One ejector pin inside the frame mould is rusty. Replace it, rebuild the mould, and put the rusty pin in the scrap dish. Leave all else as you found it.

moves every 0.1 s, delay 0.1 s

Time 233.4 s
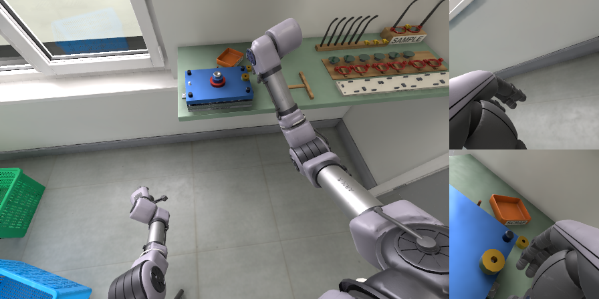C561 R530622397500600500487500599032t515523624i523571625m505569625r489540566l473537559e558621313 L415727309500600500562500422096t515512623i526395624m505394625r484394622l460398603e454627234

R451500501i500501500
R457500487t507505500
R467500480t512516500
R493499477t504507499
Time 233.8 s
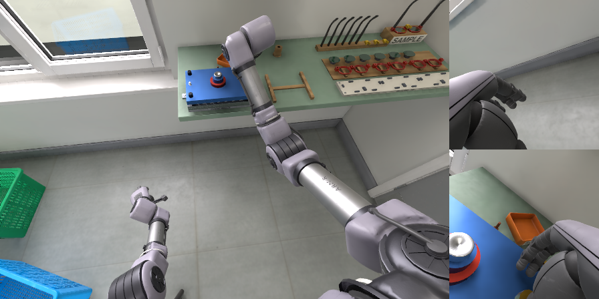C561 R513622398500600499487501599038t513518625i523571625m505571625r489540566l473537559e541618312 L414727309500600500562500422096t515512623i526395624m505394625r484394622l460398603e454628234

R522500479t500502500
R543501489t499499500
R550501500
R548502512t499499500m500489498
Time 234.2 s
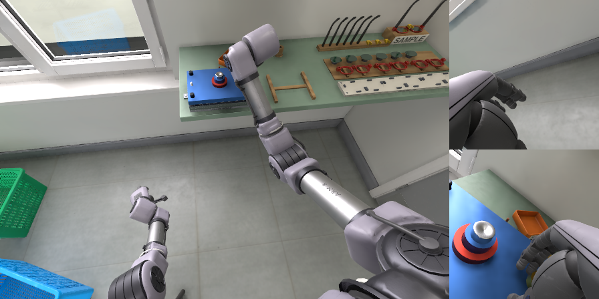C561 R517621390499600501486499599037t516524624i523571625m505581627r489540566l473537559e548624309 L414727309500600500562500422096t515512623i526395624m505394625r484394622l460398603e455628234

R536502517i499491499m500486497
R507501520i499493499m500497499
R478500522i500499500m500500501
R456499514m500502501
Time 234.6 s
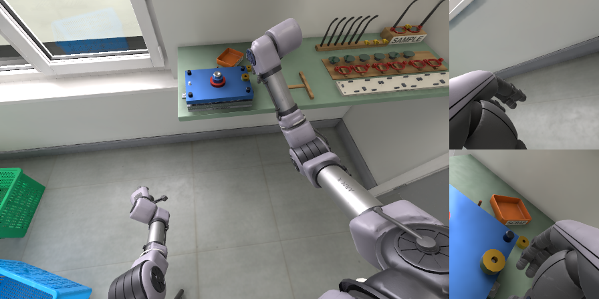C561 R530622397500600500487500599032t515523624i523571625m505569624r489540566l473537559e558621313 L414727309500600500562500422096t515512623i526395624m505394625r484394622l460398603e454627234

R450500501
R457500487t508505500
R467500480t513516500
R493499478t504506500
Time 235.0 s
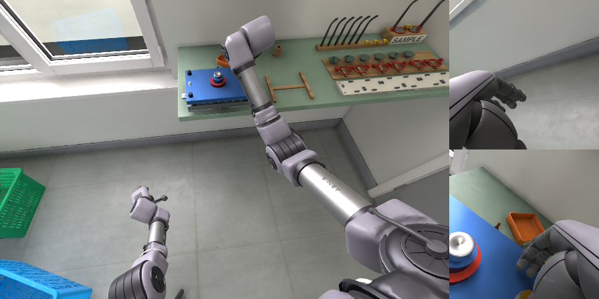C561 R513622398500600499487501599038t512518624i523571625m505570625r489540566l473537559e541618312 L414727309500600500562500422096t515512623i526395624m505394625r484394622l460398603e454628234

R520500481t500501500
R531501498
R527501515
R517500516
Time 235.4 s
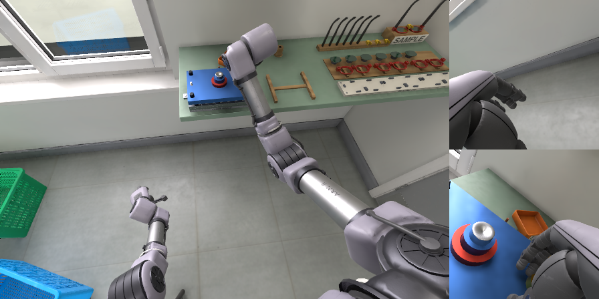C561 R516621391500600501487499599034t516523624i523571625m505574626r489540566l473537559e546623309 L414727309500600500562500422096t515512623i526395624m505394625r484394622l460398603e454627234

Rm500497499
Rm500499500
R499501499
hold
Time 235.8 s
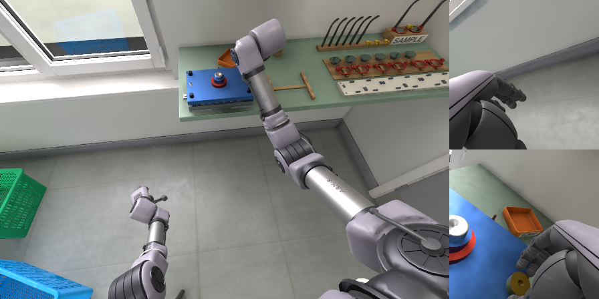C561 R520621395500600500487500599033t515523624i523571625m505571625r489540566l473537559e549621311 L414726309500600500562500422096t515512623i526395624m505394625r484394622l460398603e454628234

hold
R500492500t500498500i500502500m500502500
R500484501t500494500i501506500m500506500
R501483508t500492500i501508500m500509500
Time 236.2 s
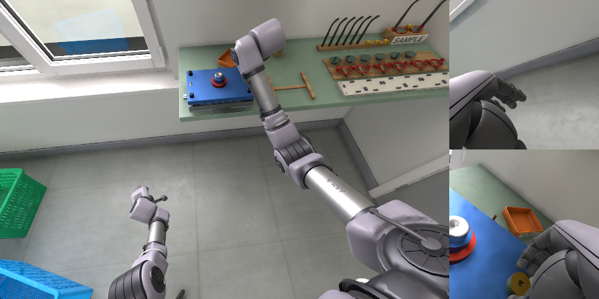C561 R520620395500600500487500599033t515523624i523571625m505571625r489540566l473537559e549621312 L414726309500600500562500422096t515512623i526395624m505394625r484394622l460398603e454628234

R504488517t500493500m500507500
R507497530
R509506540
R510513544
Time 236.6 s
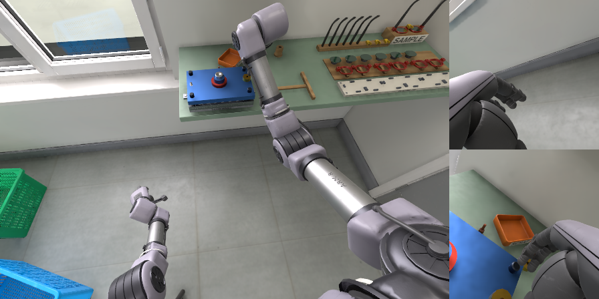C561 R522616403500600499487501599049t515515624i523579625m505579625r489540566l473537559e547613316 L414726309500600500562500422096t515512623i526395624m505394625r484394622l460398603e454628234

R509519544
R508524538
R507527531
R504525520
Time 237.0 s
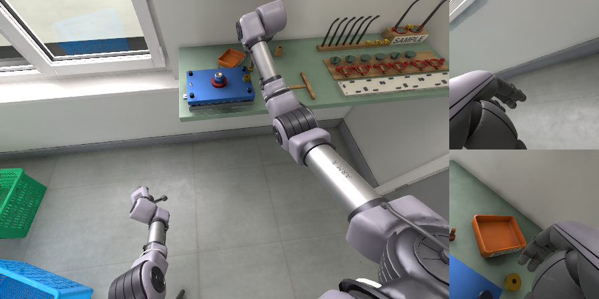C561 R526623421500600499487501599050t515514624i523579625m505580625r489540566l473537559e545600322 L414726309500600500562500422096t515512623i526395624m505394625r484394622l460398603e454628234

R502519510
R500511503
hold
R500501500
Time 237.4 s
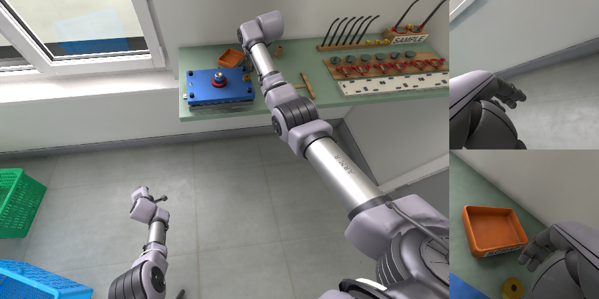C561 R527631427500600499487501599050t515514624i523579625m505580625r489540566l473537559e543595324 L414726309500600500562500422096t515512623i526395624m505394625r484394622l460398603e454628234

hold
Rt500503500i500498500m500498500
R501505500t500506500i500495500m500495500
R501511501m500495500
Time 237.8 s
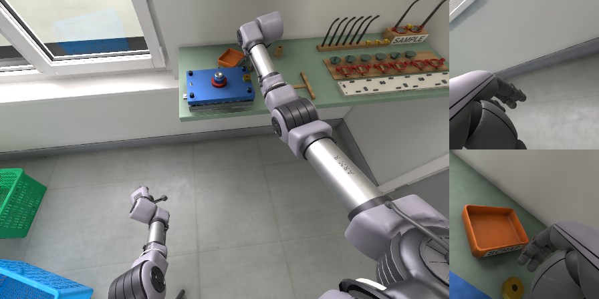C561 R527632427500600500487500599048t515515624i523578625m505579625r489540566l473537559e543596324 L414726309500600500562500422096t515512623i526395624m505394625r484394622l460398603e454628234

R500512501t500505500i500495500m500495500
R500509501t500504500i500496500m500495500
R500505500i500496500m500495500
Rt500503500i500496500m500495500
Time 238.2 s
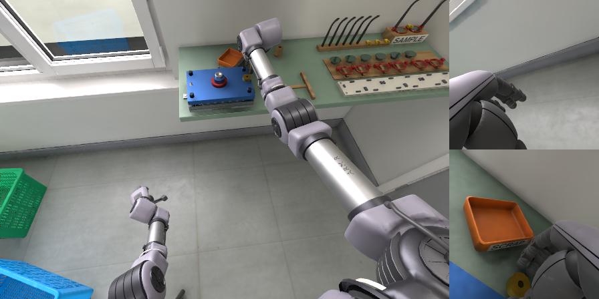C561 R527636427500600500487500599036t515522624i523572625m505572625r489540566l473537559e543596323 L414726309500600500562500422096t515512623i526395624m505394625r484394622l460398603e454628234

R500500500t500504500i500496500m500495500
R500500500500501500500t500504500i500496500m500495500
Rt500504500i500496500m500495500
Rt500504500i500496500m500495500
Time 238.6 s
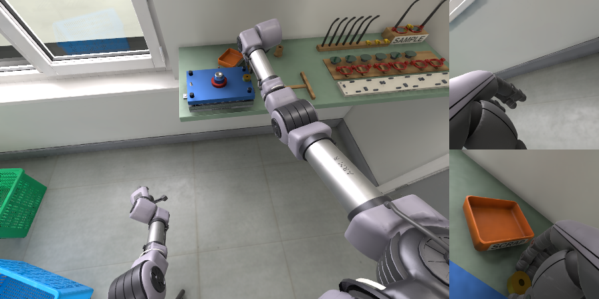C561 R527636427500600500488500599027t515525624i522567625m505566625r489540566l473537559e543597323 L414726309500600500562500422096t515512623i526395624m505394625r484394622l460398603e454628234

Rt500499500i500496500m500499500
Ri500498500
Rt500508498i500498499m500496498r500500499
Rt501515496i500496498m500493497r500500497l500500498
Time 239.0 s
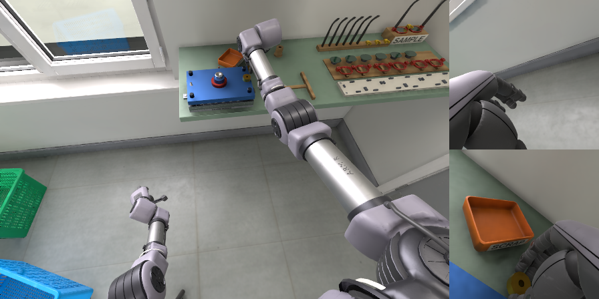C561 R527636427500600500488500599026t515524625i522565625m505565626r489540566l473537559e543597323 L414726309500600500562500422096t515512623i526395624m505394625r484394622l460398603e454628234

Rt501513497i500497499m500494498
Rt501513497i500495499m500494498r500500497l500500497
Rr500500497
Rt501511498l500500498
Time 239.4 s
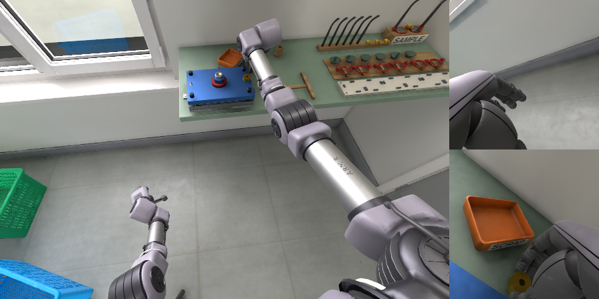C561 R527636427500600500488500599022t515527624i522565625m505564625r489540563l473537557e543597323 L414726309500600500562500422096t515512623i526395624m505394625r484394622l460398603e454628234

Rm500493498r500500497l500500498
R500499500
R500492500t501512497r500501497l500500498
R499482500
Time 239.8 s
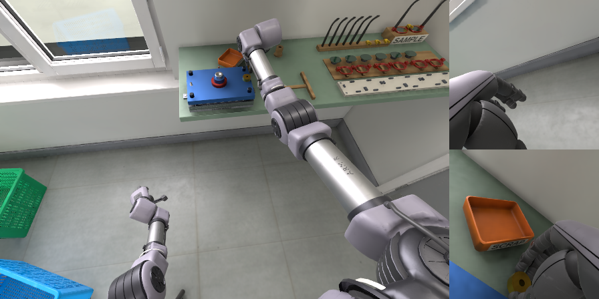C561 R527636427500600500488500599022t515527624i522565625m505564626r489540559l473537555e543597323 L414726309500600500562500422096t515512623i526395624m505394625r484394622l460398603e454628234

R493469496m500493497r500501498l500501498
R484461490r500501498l500501498
R474465484t501514496i500494498m500492496
R467470479t501516495i499493498m500491496r500501499l500501499
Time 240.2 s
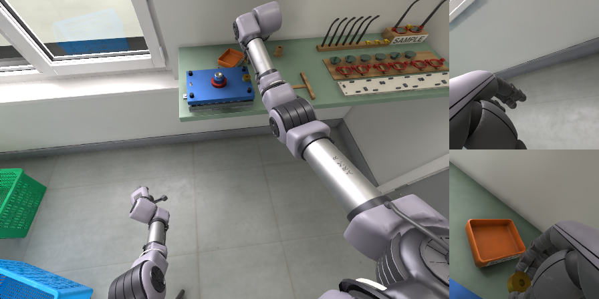C561 R522622424500600500488500599022t515527624i522565625m505564626r488542557l473538552e542596323 L414726309500600500562500422096t515512623i526395624m505394625r484394622l460398603e454628234

R461477475t502517495r500501499l500501499
R459482473
R458487472l500501499
R457491473
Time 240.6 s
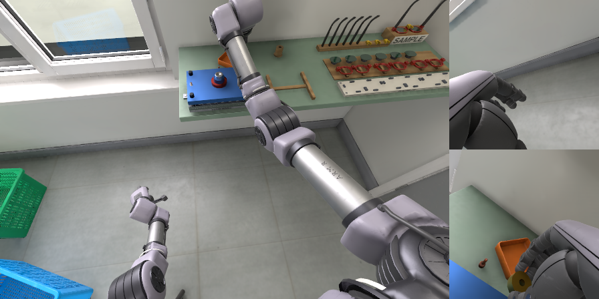C561 R505612413500600500488500599022t515528624i522564625m505564625r488543556l472539551e533598319 L414726309500600500562500422096t515512623i526395624m505394625r484394622l460398603e454628234

R456495472
R457498472
R457501472
R456504472
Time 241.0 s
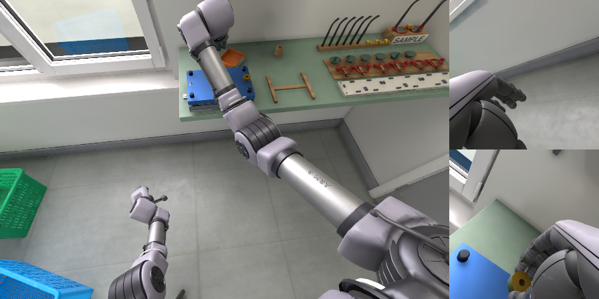C561 R486611400500600500488500599022t515528624i522564625m505564625r488543555l472540551e521601312 L414726309500600500562500422096t515512623i526395624m505394625r484394622l460398603e454628234

R462508476
R468511479
R480513487
R491514495
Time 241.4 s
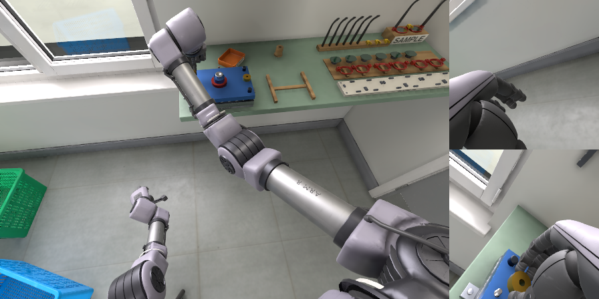C561 R470614390500600500488500599022t516528624i522564625m505564625r488543555l472540551e511602304 L413726309500600500562500422096t515512623i526395624m505394625r484394622l460398603e454628234

R498509499
hold
hold
hold
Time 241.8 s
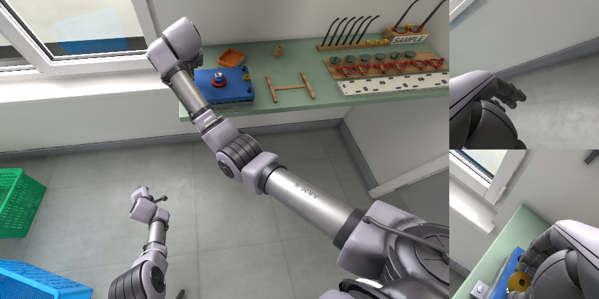C561 R469618389500600500488500599022t516528624i522564625m505564625r488543555l472540551e509604302 L414726309500600500562500422096t515512623i526395624m505394625r484394622l460398603e454628234

R500500500
R501502500501500500500
R500504499
R500505499
R500505500
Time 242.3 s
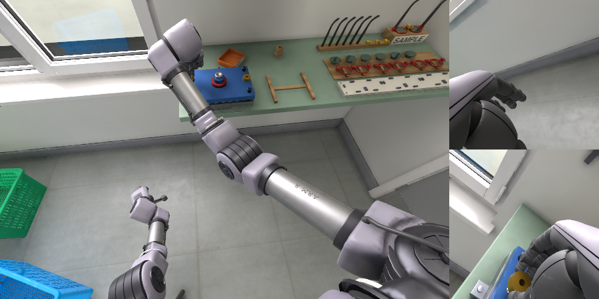C561 R469618389500600501488499599022t516528624i522564625m505564625r488543555l472540551e510605302 L414726309500600500562500422096t515512623i526395624m505394625r484394622l460398603e454628234

R500505500
R500505500
hold
R500500500
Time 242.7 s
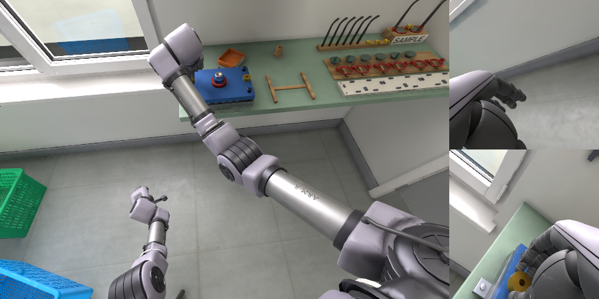C561 R469621389500600501488499599022t516527624i522564625m505564625r488543555l472540551e510606301 L414726309500600500562500422096t515512623i526395624m505394625r484394622l460398603e454628234

hold
hold
Rt500516495
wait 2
Rt501516496m500492497
Rt500508498i500497499m500496498
R500500501500501500500t501500500i500501500m500499500
Rt500499500m500501500
R502500499500499500500i500501500
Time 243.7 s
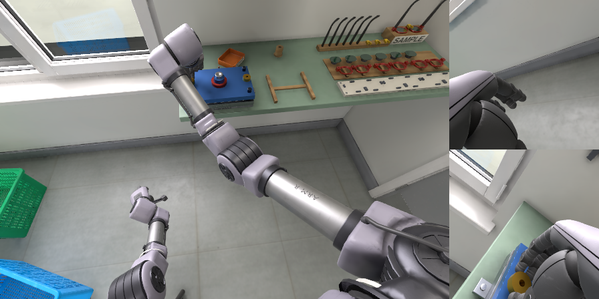C561 R469621389500600501489499599024t515526624i522565625m505564625r488543555l472540551e510606301 L414726309500600500562500422096t515512623i526395624m505394625r484394622l460398603e454628234

R513500490t500500499i500501500m500501500
R524501484499499500500t500499500i500502500m500502500
R528502496t500497500i500499499m500503499
R523502512i499492498m500503500
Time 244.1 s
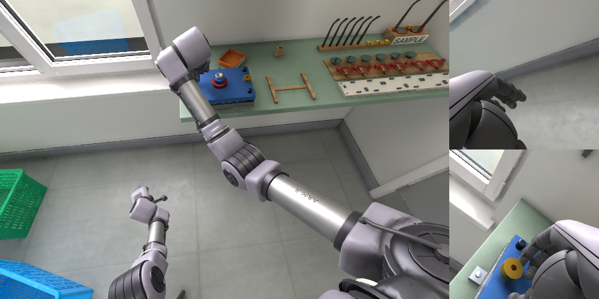C561 R476621386500600501487499599031t515525624i523575626m505566625r488543555l472540551e513612299 L413726310500600500562500422096t515512623i526395624m505394625r484394622l460398603e455628234

R501500522m500503500r500499502l500499501
R479499523i500501500m500502500r500499505l500499504
R460499512m500502500r500498508
R452500499r500498507l500499505
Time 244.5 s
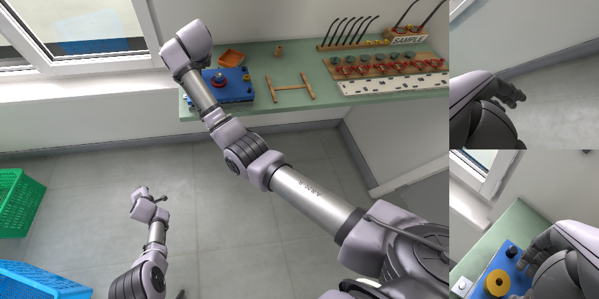C561 R473621394500600499487501599032t514523624i522569625m505570625r488542559l473539553e514606304 L413726310500600500562500422096t515512623i526395624m505394625r484394622l460398603e454628234

R454500486r500499505l500499504
R463499479t514515501l500499504
R492499478t506509500
R522500478t501502500r500500501
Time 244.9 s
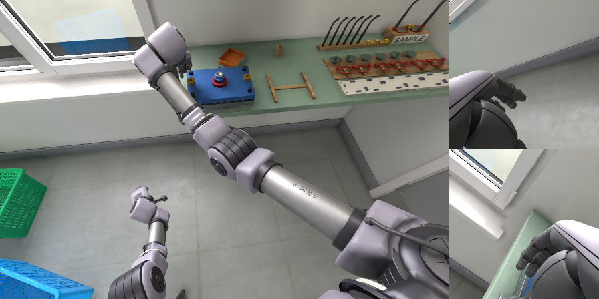C561 R458621388500600500487500599033t515523624i523570625m505571625r489540565l473538558e506598301 L413726309500600500562500422096t515512623i526395624m505394625r484394622l460398603e455628234

R543502487l500500501
R549501499
R547503512t499499500m500488498
R536504518m500486497
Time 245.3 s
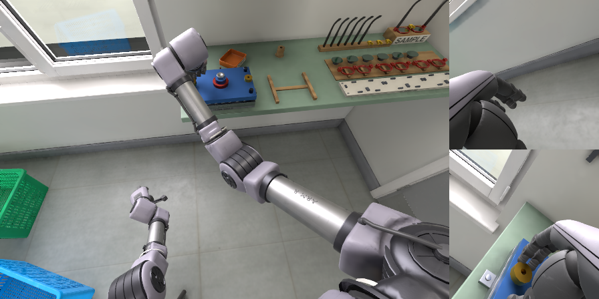C561 R474620385499600501486499599040t516523624i524580626m505576626r489540566l473538559e512612298 L412726310500600500562501422096t515512623i526395624m505394625r484394622l460398603e455628234

R508502521i499493499m500497499
R478499522i500499500
R457498513m500502500
R452499500m500501501
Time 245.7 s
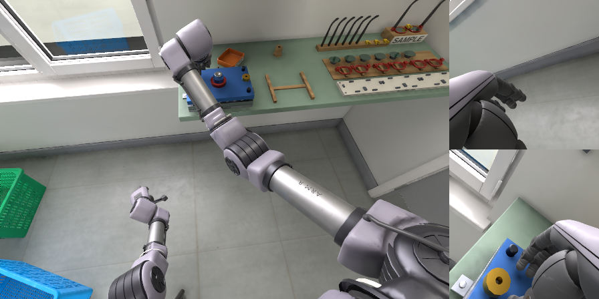C561 R473621394500600499487501599033t514522624i523570625m505570625r489540566l473538559e514606305 L413726309500600500562500422096t515512623i526395624m505394625r484394622l460398603e455628234

R456500486
R464499478t514515500
R492499478t506509499
R521500479t501502500
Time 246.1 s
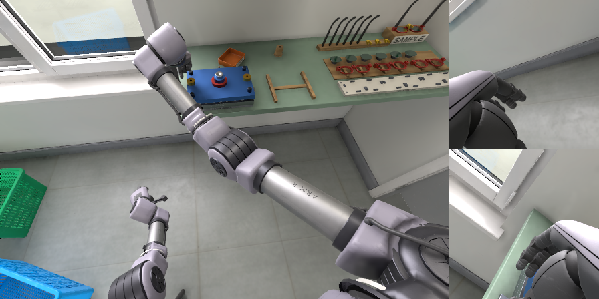C561 R458621388500600500487500599033t515522624i523571625m505570626r489540566l473538559e506598301 L413726309500600500562500422096t515512623i526395624m505394625r484394622l460398603e455628234

R543502488
R550501499
R548503512m500489497
R537503518i499490499m500486496
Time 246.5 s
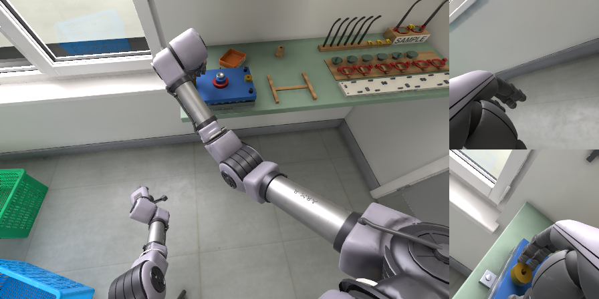C561 R474621385499600501486499599040t515523624i524580626m505576627r489540566l473538559e512612298 L413726310500600500562501422096t515512623i526395624m505394625r484394622l460398603e455628234

R507502521i499493499m500497499
R478499522i500499500m500500501
R458498513m500502501
R451499500
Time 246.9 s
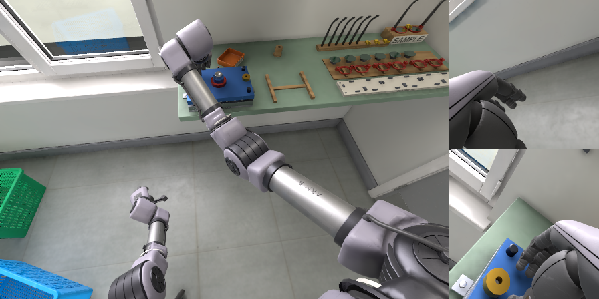C561 R473621394500600499487501599033t514522624i523570625m505570625r489540566l473538559e514606304 L413726309500600500562500422096t515512623i526395624m505394625r484394622l460398603e455628234

R456500486
R463499478t514514500
R491499478t507510499
R521500479t502502500
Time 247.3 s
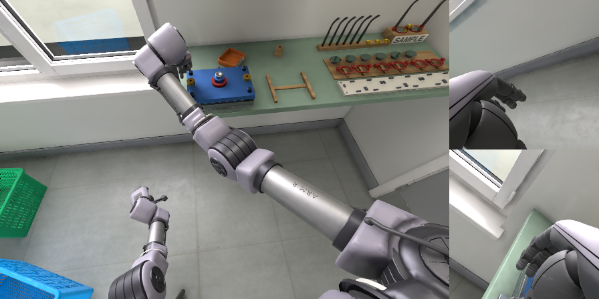C561 R458621388500600500487500599033t515523624i523571625m505571625r489540566l473538559e506598301 L413726309500600500562500422096t515512623i526395624m505394625r484394622l460398603e455628234

R543502488t500499500
R550501499
R548503512t499499500m500489498
R536504518i499489499m500487497
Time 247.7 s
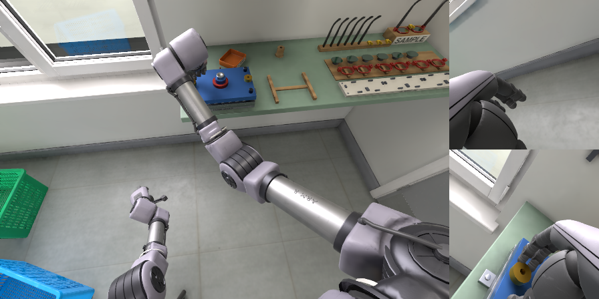C561 R474621385499600501487499599040t516523624i524580626m505575626r489540566l473538559e512612298 L413726310500600500562501422096t515512623i526395624m505394625r484394622l460398603e455628234

R507502521i499493499m500497499
R478499521i500499500m500501500
R457498513
R451499501
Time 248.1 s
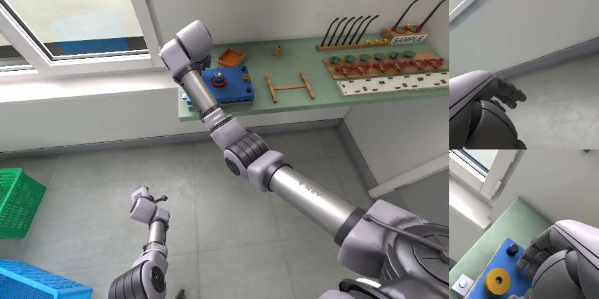C561 R473621394500600499487501599033t514522624i523570625m505570625r489540566l473538559e514606304 L413726309500600500562500422096t515512623i526395624m505394625r484394622l460398603e455628234

R456499487
R464499478t514516501m500501501
R492499477
R522500479t501502500
